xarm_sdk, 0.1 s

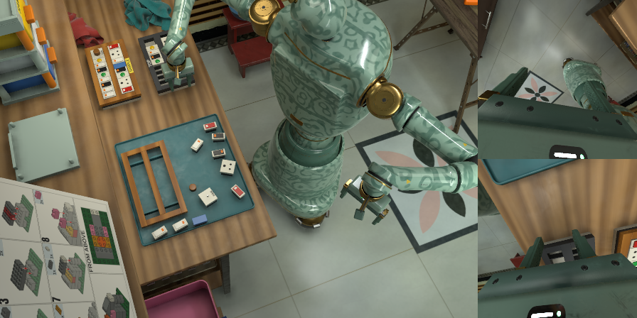R 344 -423 852, 0 -1 -100, 89 -45 1, 57. L 329 379 987, 0 0 -100, 0 -100 0, 110. Base. Camera 929 444 2214, -34 -32 -89, -70 72 1
right.set_servo_cartesian([344.3, -422.7, 852.3, 179.5, 0.4, 63.3])
right.set_gripper_position(438)
left.set_servo_cartesian([329.2, 378.6, 986.8, -180.0, 0.2, 0.0])
left.set_gripper_position(850)
base.move(0.0, 0.0, 0.0)

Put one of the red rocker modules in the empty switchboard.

right.set_servo_cartesian([354.2, -360.4, 852.4, 179.3, 0.0, 63.0])
left.set_servo_cartesian([329.3, 378.5, 987.0, -180.0, 0.2, 0.0])
base.move(-0.1, -0.1, 0.0)
